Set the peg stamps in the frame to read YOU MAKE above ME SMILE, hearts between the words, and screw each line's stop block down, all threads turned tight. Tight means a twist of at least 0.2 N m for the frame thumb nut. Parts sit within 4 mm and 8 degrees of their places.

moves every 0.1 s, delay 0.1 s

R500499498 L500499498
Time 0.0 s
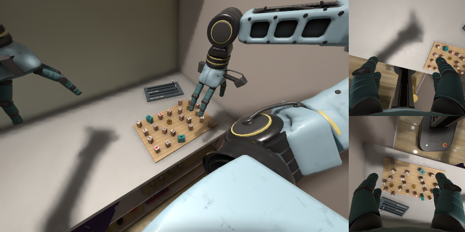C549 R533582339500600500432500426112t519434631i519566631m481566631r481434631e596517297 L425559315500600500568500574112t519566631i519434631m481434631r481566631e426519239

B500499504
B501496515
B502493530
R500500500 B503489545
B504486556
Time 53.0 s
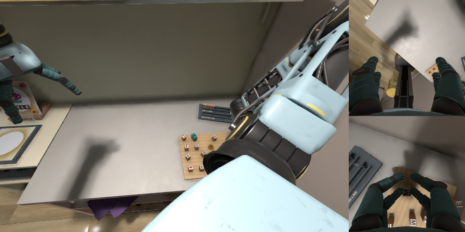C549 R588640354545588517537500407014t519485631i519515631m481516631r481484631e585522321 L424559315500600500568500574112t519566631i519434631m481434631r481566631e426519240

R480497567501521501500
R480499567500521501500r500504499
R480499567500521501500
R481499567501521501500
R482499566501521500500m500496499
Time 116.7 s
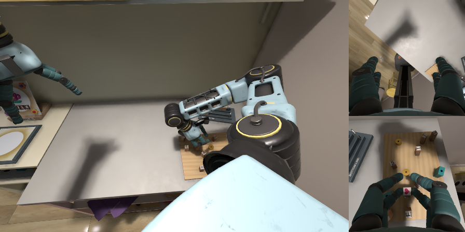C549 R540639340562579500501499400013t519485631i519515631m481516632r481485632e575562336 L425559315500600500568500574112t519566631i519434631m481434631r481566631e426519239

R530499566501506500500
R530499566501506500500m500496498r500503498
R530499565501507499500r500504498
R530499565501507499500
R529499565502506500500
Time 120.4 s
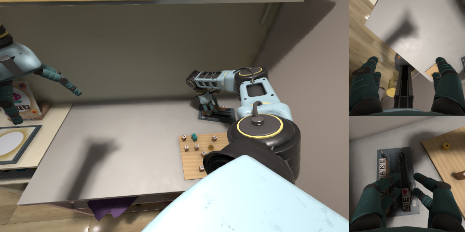C549 R561645387556581480467500406026t519479631i519521631m481521631r481479631e568565339 L425559315500600500568500574112t519566631i519434631m481434631r481566631e426518239

R499498454502523504500
R499499452502523504500
R499499451502523503500
R499499451502523503500
R498499450502524504500
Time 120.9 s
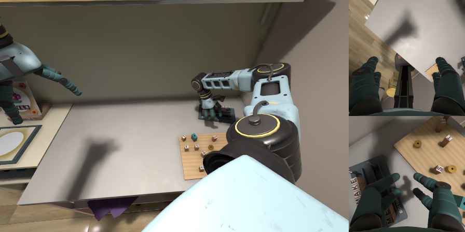C549 R561644369543584468440501420026t519479631i519521631m481521631r481479631e579559334 L425559315500600500568500574112t519566631i519434631m481434631r481566631e426519239

R498499450502524504500
R498499451502524504500
R498500453502523503500e521484482
R498501458502522503500e519486483
R499503469502516502500e514493487
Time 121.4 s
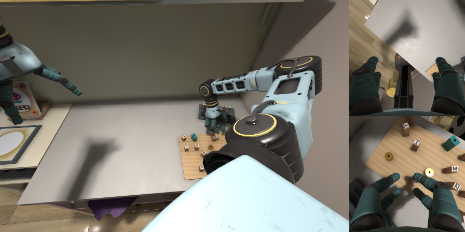C549 R559644350528587460418500443026t519479631i519521631m481521631r481479631e589551327 L425559315500600500568500574112t519566631i519434631m481434631r481566631e426519239

R499505480501511501500e507497493
Re502500498
hold
hold
hold
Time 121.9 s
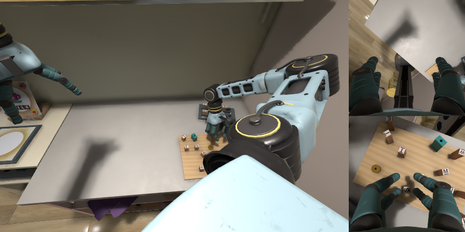C549 R559646344522588458411500454026t519479631i519521631m481521631r481479631e591550325 L424559315500600500568500574112t519566631i519434631m481434631r481566631e426519239

hold
R501505499500499500500
R500510499500498500500
R500514499
R500514499t500505500i500495500m500496500r500504500
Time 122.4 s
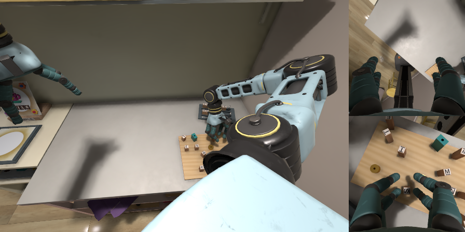C549 R559649344522588458412500453026t519479631i519521631m481521631r481479631e589551326 L424559315500600500568500574112t519566631i519434631m481434631r481566631e426519239

R500511499
R500507499t500505500m500496500r500504500
R500504499t500501500i500499500m500499500r500501500
Rt500504498i500494498m500494498r500506498
Rt500501500i500498500m500498500r500502500
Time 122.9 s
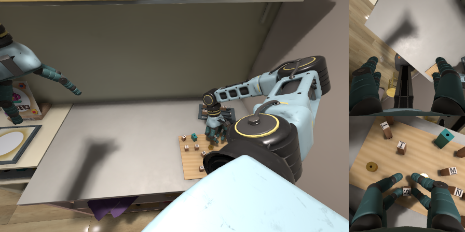C549 R559652344522588458412500453015t519485631i519516631m481516631r481484630e588553327 L425559315500600500568500574112t519566631i519434631m481434631r481566631e426519239

R500498499t500503499i500496499m500496499r500503499
R500492500501499500500t500505499i500493498m500492498r500508498
R501485503501496500500t500507498i500490496m500488496r500512496
R503473513500490500500t500505498
R505466524500484500500t500495502i500507503m500500501r500500501
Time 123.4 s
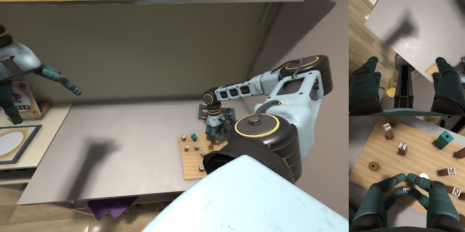C549 R559648346524588460414500449000t519492629i519506627m481515630r481485630e589551326 L425559315500600500568500574112t519566631i519434631m481434631r481566631e426519239

R507468534500479500500
R508477541500476500500i500508503
R508487545500474500500
R508494546500474500500r500502500
R508498546500474500500m500498499
